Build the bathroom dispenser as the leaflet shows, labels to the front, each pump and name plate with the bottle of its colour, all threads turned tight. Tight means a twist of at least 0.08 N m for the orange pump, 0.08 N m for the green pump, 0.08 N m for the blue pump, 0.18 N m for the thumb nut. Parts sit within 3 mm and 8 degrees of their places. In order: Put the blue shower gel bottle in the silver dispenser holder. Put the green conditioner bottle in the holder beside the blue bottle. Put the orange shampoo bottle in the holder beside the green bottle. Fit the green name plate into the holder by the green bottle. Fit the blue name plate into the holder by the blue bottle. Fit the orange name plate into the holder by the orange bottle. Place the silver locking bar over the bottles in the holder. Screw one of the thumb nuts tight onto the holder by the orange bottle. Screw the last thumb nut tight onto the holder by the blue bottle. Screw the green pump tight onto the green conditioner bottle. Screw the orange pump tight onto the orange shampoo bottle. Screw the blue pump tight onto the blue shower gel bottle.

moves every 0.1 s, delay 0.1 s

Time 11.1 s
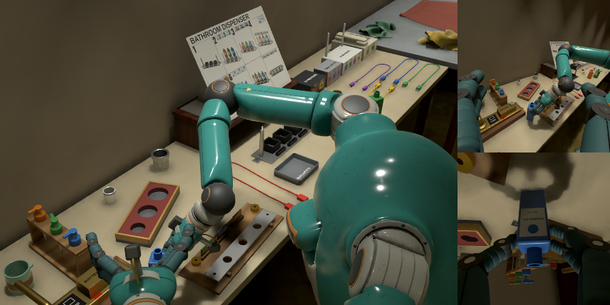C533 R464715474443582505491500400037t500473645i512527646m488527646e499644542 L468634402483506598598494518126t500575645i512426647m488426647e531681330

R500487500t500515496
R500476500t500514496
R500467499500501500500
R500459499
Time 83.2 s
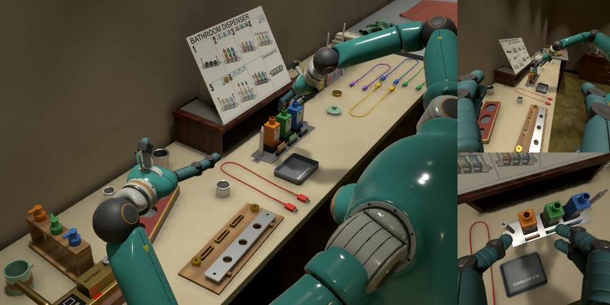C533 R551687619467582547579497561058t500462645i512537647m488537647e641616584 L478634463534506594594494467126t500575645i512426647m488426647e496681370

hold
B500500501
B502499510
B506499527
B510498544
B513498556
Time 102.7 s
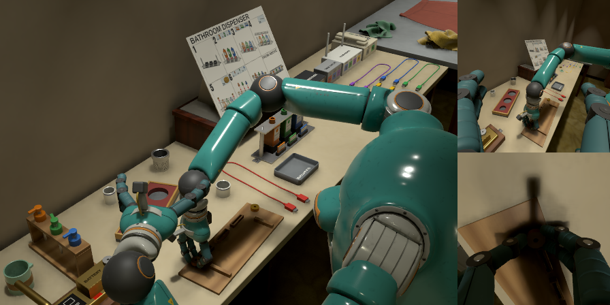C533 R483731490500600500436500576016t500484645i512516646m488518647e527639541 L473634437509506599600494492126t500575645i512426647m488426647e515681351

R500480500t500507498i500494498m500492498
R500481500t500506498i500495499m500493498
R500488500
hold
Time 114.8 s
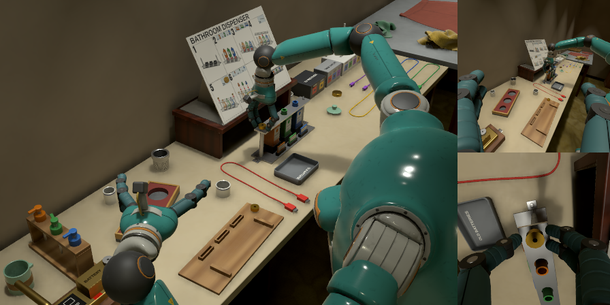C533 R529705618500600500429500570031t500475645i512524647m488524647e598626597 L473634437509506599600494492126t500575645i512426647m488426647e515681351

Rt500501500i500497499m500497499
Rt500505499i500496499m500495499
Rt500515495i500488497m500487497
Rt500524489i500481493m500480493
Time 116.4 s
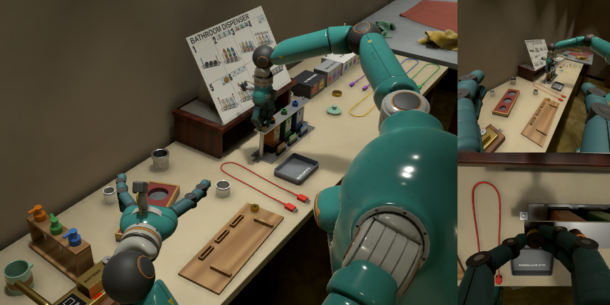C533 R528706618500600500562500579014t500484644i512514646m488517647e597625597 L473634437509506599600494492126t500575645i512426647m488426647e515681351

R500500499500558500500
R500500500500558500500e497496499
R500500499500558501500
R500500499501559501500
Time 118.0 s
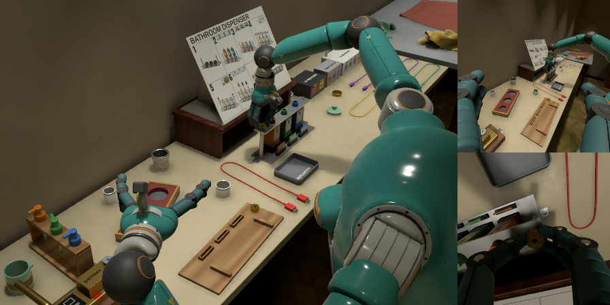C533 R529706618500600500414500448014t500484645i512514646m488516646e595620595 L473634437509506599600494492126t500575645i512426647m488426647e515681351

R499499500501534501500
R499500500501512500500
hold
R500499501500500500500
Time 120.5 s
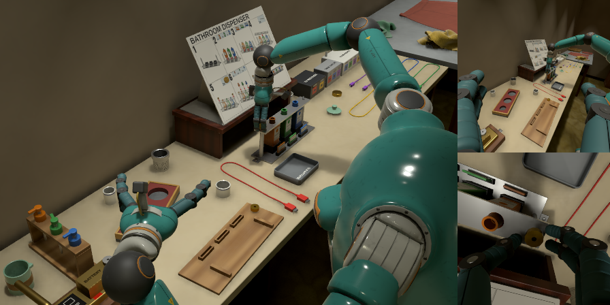C533 R529706618500600500489500401031t500475645i512524646m488523647e595622596 L473634437509506599600494492126t500575645i512426647m488426647e515681351

R499500500500442499500e499500501
R499500500500442499500
R499499499499442499500
R500499499499442500500
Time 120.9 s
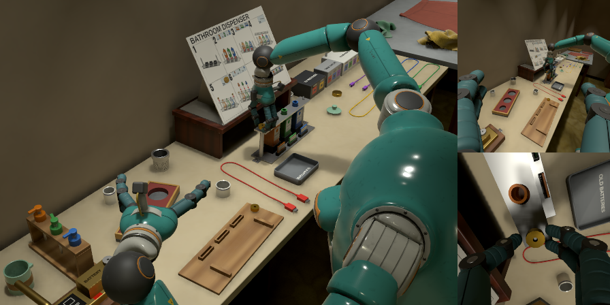C533 R528706618500600500569500428031t500475645i512524646m488523647e595623596 L473634437509506599599494492126t500575645i512426647m488426647e515681351

R500501499500441500500
R500500499500441500500e500500501
R500500499500442499500
R500500499500442499500
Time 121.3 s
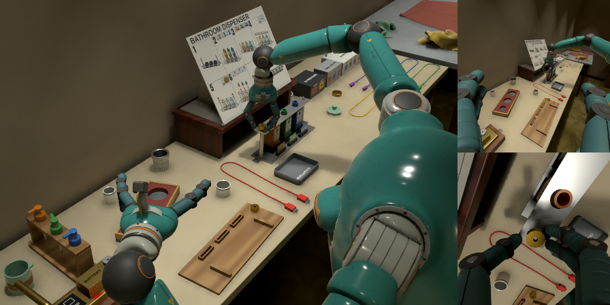C533 R528706618500600500600500507031t500475645i512524646m488523647e596624596 L473634437509506599600494492126t500575645i512426647m488426647e515681351

R501500499499442499500
R501500499499442500500
R501500500500442500500e500500501
R501500500500441499500
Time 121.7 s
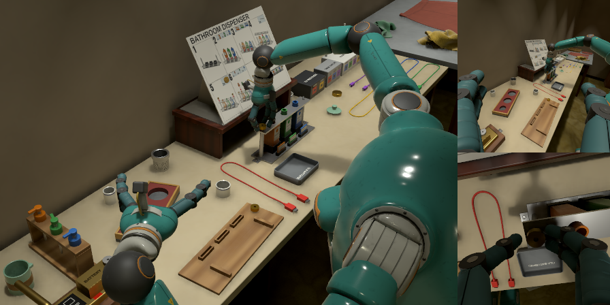C533 R528706618500600500559500581031t500475645i512524646m488523647e597625597 L473634437509506599600495492126t500575645i512426647m488426647e515681351

R501500499500441499500
R501501500499442499500
R501500501499442500500
R501500501499442500500e501499500
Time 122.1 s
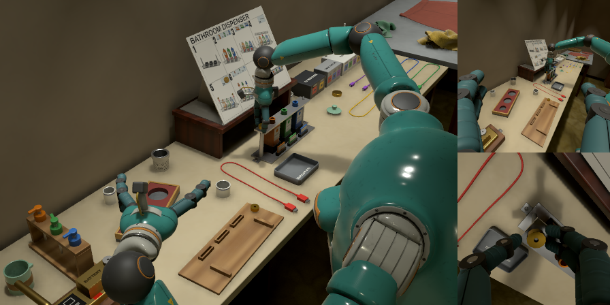C533 R529706617500600500475500597031t500475645i512524646m488523647e598626597 L473634437509506599600495492126t500575645i512426647m488426647e515681351

R501500500500446499500t500504500i500496500m500495500
R499499500500466500500t500511500i500489500m500494500
R500501500500487500500
Rt500505500i500495500m500494500
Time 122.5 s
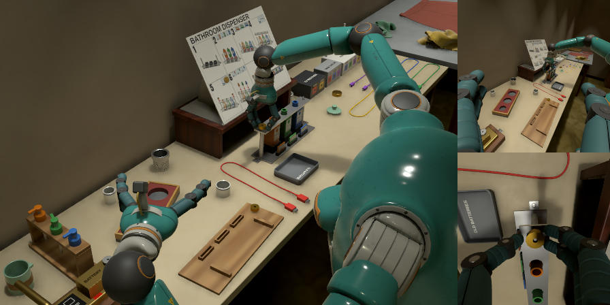C533 R529706618500600500417500556023t500480645i512520647m488520647e598626597 L473634437509506599600494492126t500575645i512426647m488426647e515681351

Rt500501499i500499499m500498499
Rt500511496i500491497m500492497
Rt500520491i500485494m500486494
hold
R500500500500504500500t500519491i500486494m500486494
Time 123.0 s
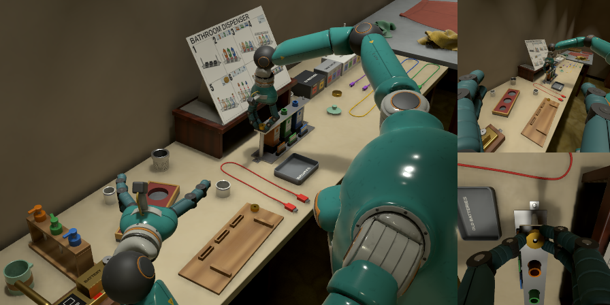C533 R529706618500600500416500554016t500483645i512515647m488517647e598626597 L473634437509506599600494492126t500575645i512426647m488426647e515681351

R500500500500524500500t500521490i500484494m500484494
R500499500500546500500t500522489i500483493m500483493
R500499500500557500500t500523489m500481493
R500500500501558501500t500524488i500482492m500480492e497496500
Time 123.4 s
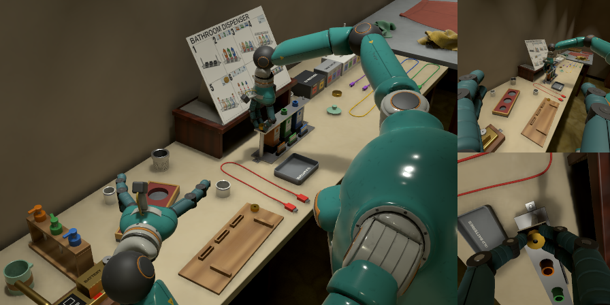C533 R529706617500600500449500586015t500484645i512514646m488517646e598626597 L473634437509506599600494492126t500575645i512426647m488426647e515681351

R500499500501558501500
R500499500500559500500
R501499500500559500500
R501499500500558501500
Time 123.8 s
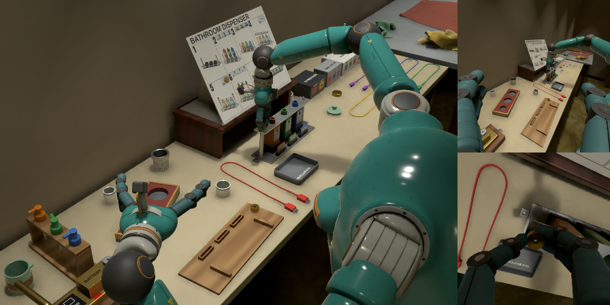C533 R528706618500600500523500597014t500484645i512514646m488517647e597625597 L473634437509506599600494492126t500575645i512426647m488426647e515681351

R501499499500558501500e498497500
R501499499500559500500
R500499499500559500500
R500499499500558501500e498497500
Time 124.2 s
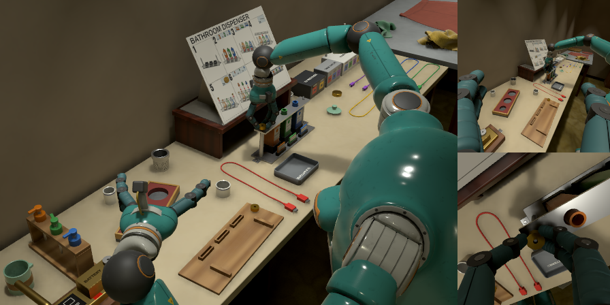C533 R528706619500600500594500535014t500484645i512514646m488517647e596624596 L473633437509506599600495492126t500575645i512426647m488426647e515681351

R500499498500558501500
R500499498500558501500
R500499498500559501500e498496500
R500499498500559501500
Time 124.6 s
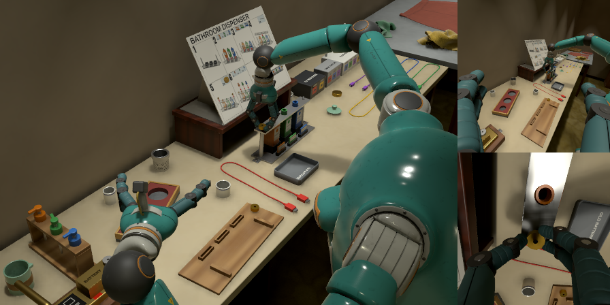C533 R529706619500600500587500450014t500484645i512514646m488517647e596624596 L473633437509506599600494492126t500575645i512426647m488426647e515681351

R499499498500558501500
R499499498500558501500
R498499498500558501500e497495499
R498499498500558501500
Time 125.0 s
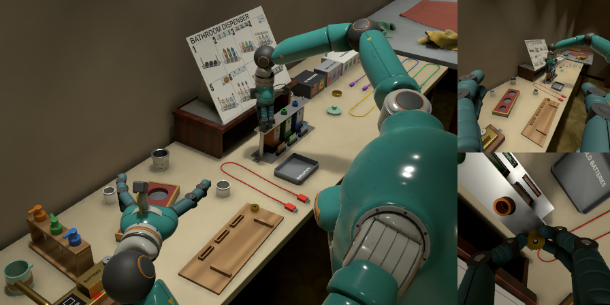C533 R529706619500600500517500401014t500484645i512514646m488517647e596623596 L473634437509506599600495492126t500575645i512426647m488426647e515681351

R498499499500558501500
R498499499500559501500
R498499499501559501500
R498499500501558500500e497495498 Le499500500
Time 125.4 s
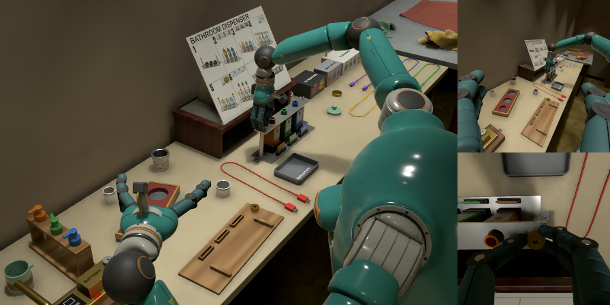C533 R530706618500600500435500424014t500484645i512514646m488517647e596621596 L473634437509506599600494492126t500575645i512426647m488426647e515681351

R498499500500558501500
R498499500501554501500
R498499501501534501500
R499499501500513500500
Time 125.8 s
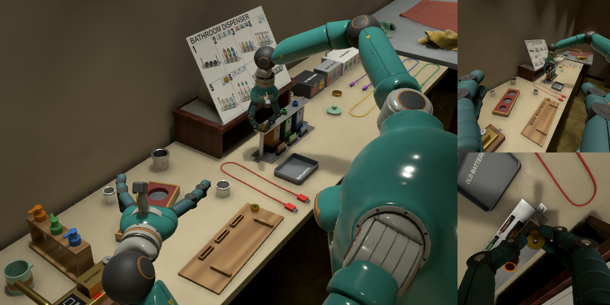C533 R529706618500600500400500493014t500484645i512514646m488517647e595620595 L473633437509506599600495492126t500575645i512426647m488426647e515681351

Ri500484493m500480491
hold
Rt500518492i500487495m500484494
Rt500506498i500496499m500495499
Rt500499500i500501500m500501500
Rt500498500i500502500m500502500
Rt500498500i500503500m500503500
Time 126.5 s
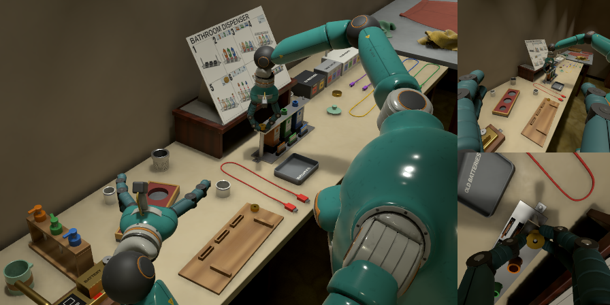C533 R529706618500600500400500499016t500483645i512515647m488518647e595620595 L473633437509506599600495492126t500575645i512426647m488426647e515681351

Rt500497500i500503500m500504500
Rt500495500i500507500m500504500
hold
Ri500504500
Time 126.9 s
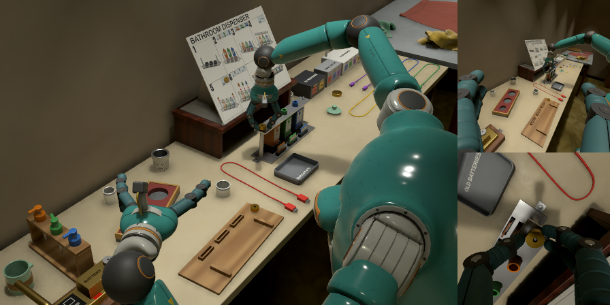C533 R529706618500600500400500499025t500478646i512520647m488522647e595620595 L473634437509506599600494492126t500575645i512426647m488426647e515681351

hold
R500500500500496500500
R500500501500476500500
R500500501500455500500e500501500
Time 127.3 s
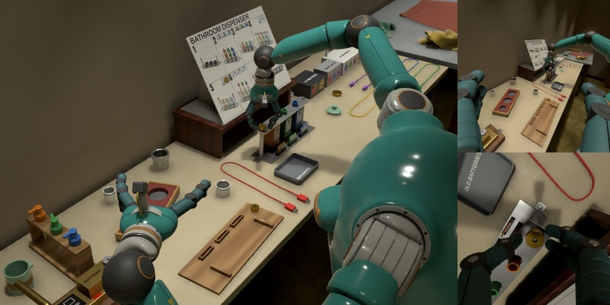C533 R529706618500600500400500496031t500476646i512524647m488523647e595620595 L473634437509506599600494492126t500575645i512426647m488426647e515681351

R500500501500446499500
R499500500500444499500
R499500501499443499500
R500500501499443499500
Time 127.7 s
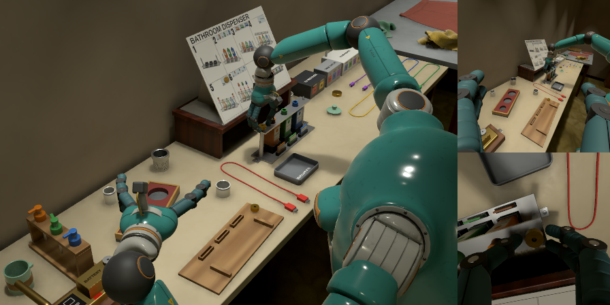C533 R529706618500600500429500429031t500476646i512524647m488523647e595621595 L473634437509506599600494492126t500575645i512426647m488426647e515681351

R499500500500443500500e500502501
R499500500500443500500
R499500500500443500500
R499501500500443499500
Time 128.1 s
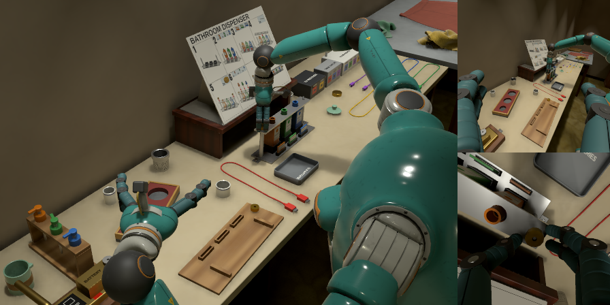C533 R529706618500600500507500400031t500476646i512524647m488523647e596622596 L473633437509506599600495492126t500575645i512426647m488426647e515681351

R499500500500443499500e499500501
R499500499500443499500
R499499499499443499500
R500500499499444499500
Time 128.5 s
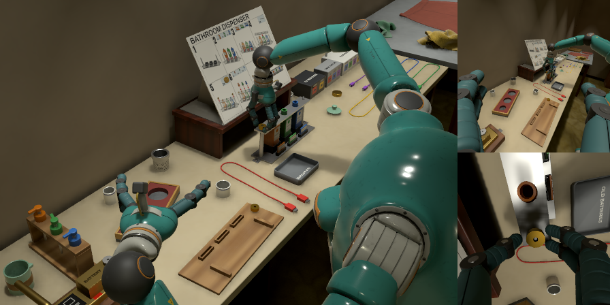C533 R528706618500600500580500440031t500476646i512524647m488523647e595623596 L473634437509506599599494492126t500575645i512426647m488426647e515681351

R500501499500444500500
R500500499500443500500e502501501
R500499499499443500500
R500500499499443499500
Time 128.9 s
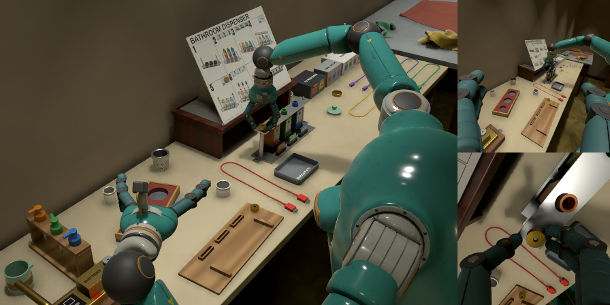C533 R528706618500600500598500520031t500476646i512524647m488523647e596624596 L473634437509506599600494492126t500575645i512426647m488426647e515681351

R501500500500443499500e501500500
R501500499500447500500t500504500i500496500m500495500
R500500499500467500500t500505500i500495500m500494500
R501501500500488500500t500505500i500495500m500494500
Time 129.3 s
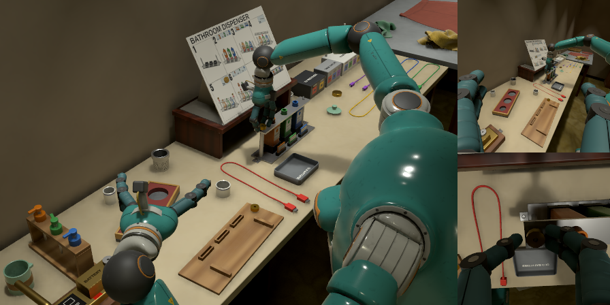C533 R528706618500600500559500581030t500476646i512523647m488523647e597625597 L473633437509506599600495492126t500575645i512426647m488426647e515681351

R500500500t500505500i500495500m500494500
Rt500505500i500495500m500494500
Rt500505500i500498500m500499500
Rt500505498i500496498m500494498
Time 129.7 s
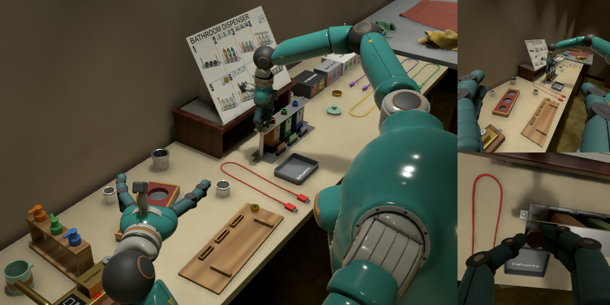C533 R528706618500600500541500591019t500482646i512518647m488518647e597625597 L473634437509506599600494492126t500575645i512426647m488426647e515681351

Rt500515493i500488495m500486494
Rt500523488i500480492m500479491
Rt500524487i500480491m500478490
R500499500500504500500t500524487i500480491m500478490
R500499500500524500500i500480492
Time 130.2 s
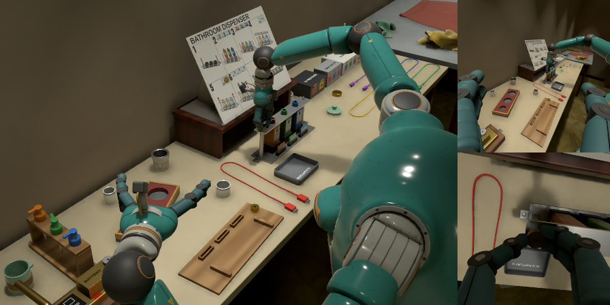C533 R528706618500600500542500591014t500485645i512516646m488516647e597625597 L473634437509506599600494492126t500575645i512426647m488426647e515681351

R499499501500545500500
R499499501500554500500e497496499
R500499501500557501500
R500499501501557501500
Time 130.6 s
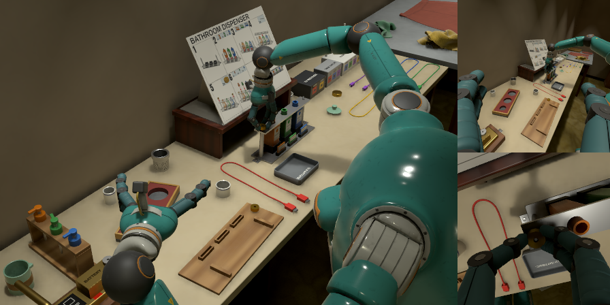C533 R528706618500600500583500555014t500485645i512516646m488516647e596624596 L473634437509506599600494492126t500575645i512426647m488426647e515681351

R500499500501557501500
R500499500500557500500e498496499
R500499500500557501500
R500499500500557501500
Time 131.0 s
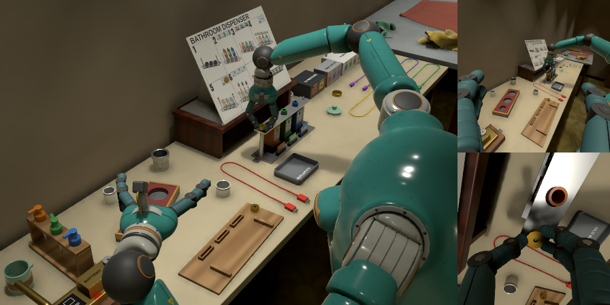C533 R528706618500600500596500473014t500485645i512515646m488515646e596624596 L473633437509506599600495492126t500575645i512426647m488426647e515681351

R501499500500557501500
R501499499500557500500e498495500
R501499499500557500500
R500499499501557501500
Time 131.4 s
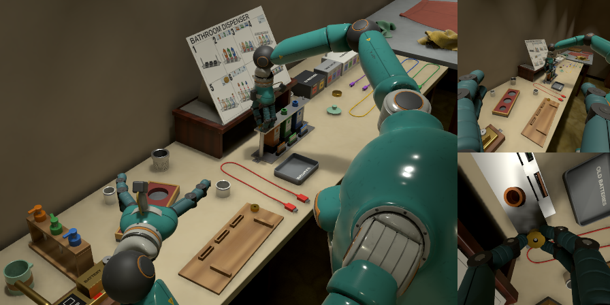C533 R529706619500600500543500410014t500484645i512515646m488515646e595623596 L473633437509506599600495492126t500575645i512426647m488426647e515681351

R500499499501557501500
R500499499500557501500e498496500
R500499499500557501500
R499499500501558501500
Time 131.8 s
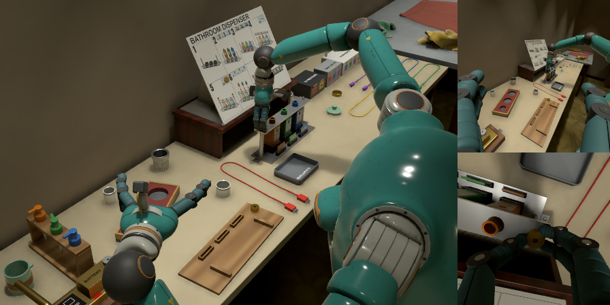C533 R529706619500600500461500408014t500484645i512515646m488515646e595621596 L473633437509506599600495492126t500575645i512426647m488426647e515681351

R499499500500558500500
R499499501500558501500e497495498 Le499500500
R499499502501554501500
R499499503501534500500
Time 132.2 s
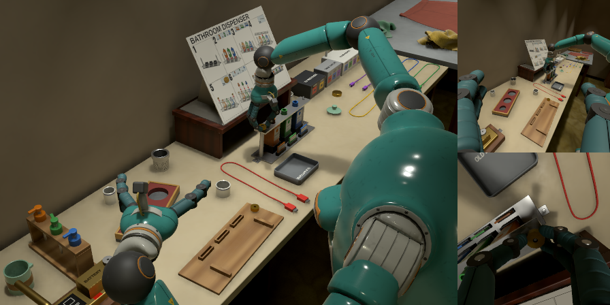C533 R529706618500600499409500458014t500484645i512515646m488515646e595620595 L473634437509506599600494492126t500575645i512426647m488426647e515681351

Ri500483492m500479491
hold
R499499503501502501500
hold
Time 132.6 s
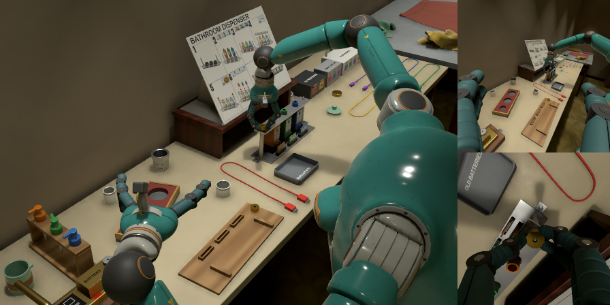C533 R529706618501600499400501496015t500483645i512515646m488515646e594619595 L473633437509506599600495492126t500575645i512426647m488426647e515681351

R499499504
Rt500520491i500487495m500484494
R500499503t500507497i500496498m500494498
R500497502t500499500i500501500m500501500
R500488502t500498500i500502500m500502500
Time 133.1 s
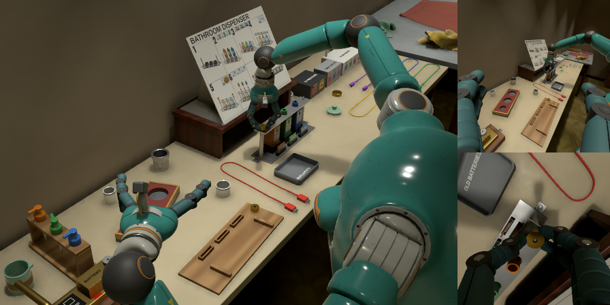C533 R529706618500600500400500497015t500483645i512515646m488516647e595619595 L473633437509506599600495492126t500575645i512426647m488426647e515681351

R499477501500499500500t500501500i500500499m500500499
R496474497501491502500t500499500i500501500m500502500
R492476492504481504500t500492500i500509500m500509500
R486475486506471505500i500509501
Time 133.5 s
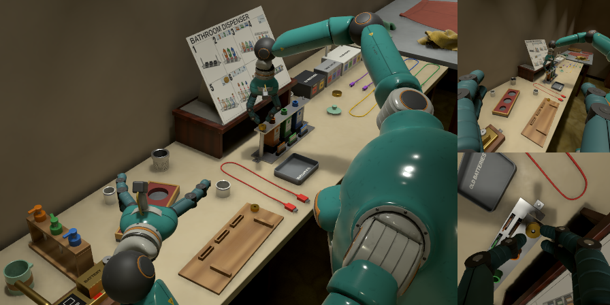C533 R529699618499600500400499495018t500482645i512516646m488517646e597617595 L473633437509506599600495492126t500575645i512426647m488426647e515681351

R482475482508464506500
R481478479510460506500
R482482477511459504500t500499500
R483485475512459502500i500501500e502492497
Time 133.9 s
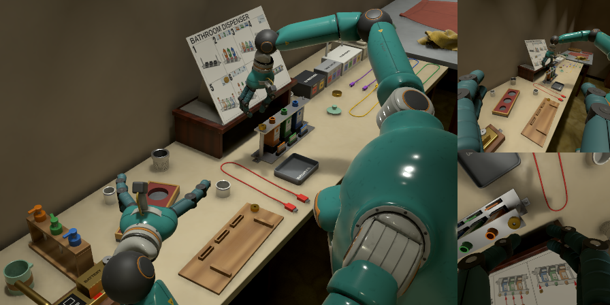C533 R521688611487599509417494444035t500474645i512525647m488526647e602615594 L473634437509506599600494492126t500575645i512426647m488426647e515681351

R485489474512460501500
R486492474512460499500
R488495473512459497500
R489498472512459496500
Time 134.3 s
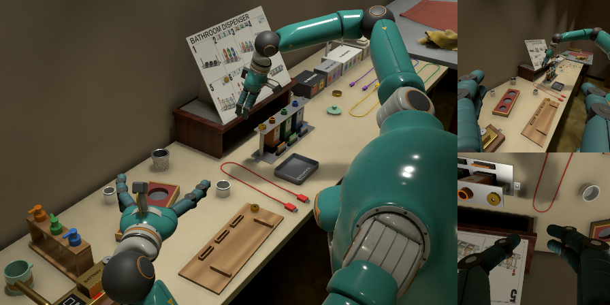C533 R515682600477596516465507407036t500473645i512526647m488526647e602613593 L473634437509506599600494492126t500575645i512426647m488426647e515681351

R490500472512459495500
R493503472511460493500e490494497
R495506471511460492500e487493496
R496509470511460492500
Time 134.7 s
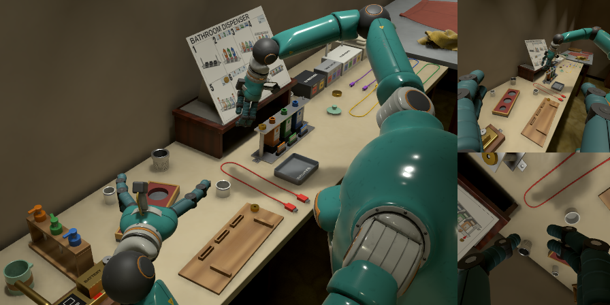C533 R511682588473595518526525407036t500473645i512526647m488526647e598611592 L473634437509506599600494492126t500575645i512426647m488426647e515681351

R497512470510459491500
R499515470509459490500
R501516470507460490500e481498495
R503519470506460489500
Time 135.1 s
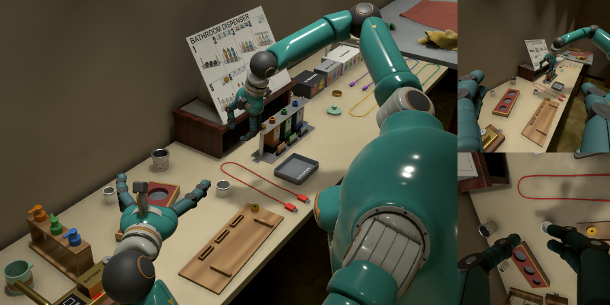C533 R510688575475595517578531445036t500473645i512526647m488526647e592610591 L473634437509506599600495492126t500575645i512426647m488426647e515681351

R506522470505460489500
R508526470504460489500
R509529470502460489500e477505495
R511532471500461488500e476507494
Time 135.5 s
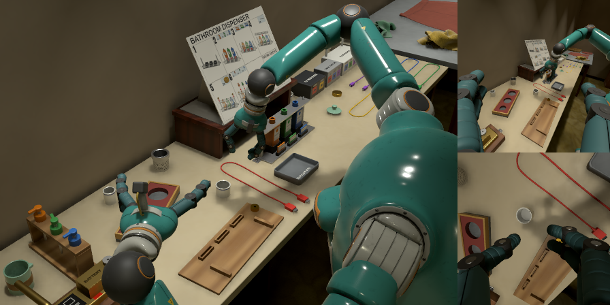C533 R513697561482598512598518502036t500473645i512526647m488526647e583611589 L473634437509506599600495492126t500575645i512426647m488426647e515681351

R513535472499462489500e476511495
R515538475497465490500e478516497
R513536479496469491500e479518497
R510532487497478494500e483515497
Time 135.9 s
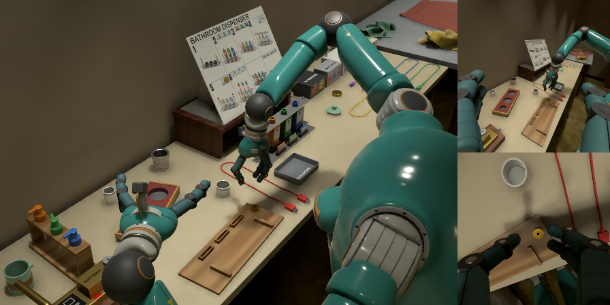C533 R519712549494600504583503555036t500473645i512526647m488526647e572615587 L473633437509506599600495492126t500575645i512426647m488426647e515681351

R505525493498488497500e488513498
R502513498499495499500
R501505500
hold
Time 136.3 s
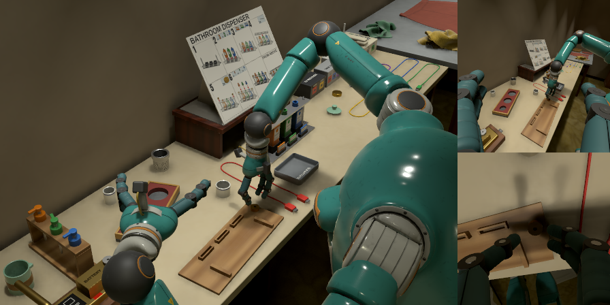C533 R522723545500600500569500572036t500473645i512526647m488526647e567621586 L473634437509506599600495492126t500575645i512426647m488426647e515681351

hold
R499508501
R499517501500501501500
R500520501
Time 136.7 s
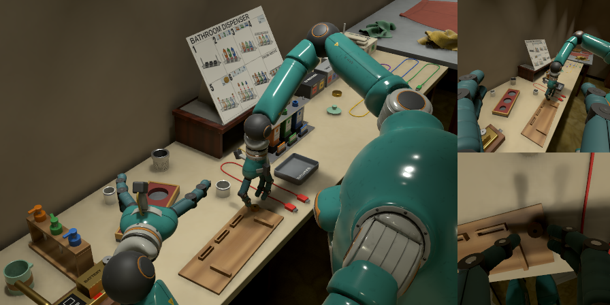C533 R521726545500600500569500572036t500473645i512526647m488526647e566622586 L473634437509506599600495492126t500575645i512426647m488426647e515681351

R500516500t500504500i500496500m500496500
R500509500t500512500i500488500m500488500
Rt500509500i500491500m500491500
Rt500504499i500497499m500497499
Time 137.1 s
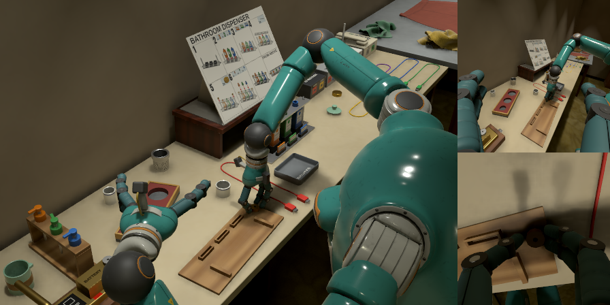C533 R521731545499600500570501572022t500480646i512519647m488520647e564626586 L473634437509506599600494492126t500575645i512426647m488426647e515681351

R500500500t500507497i500495498m500494498
Rt500511496i500492497m500491497
R500498500t500509497
R500489500
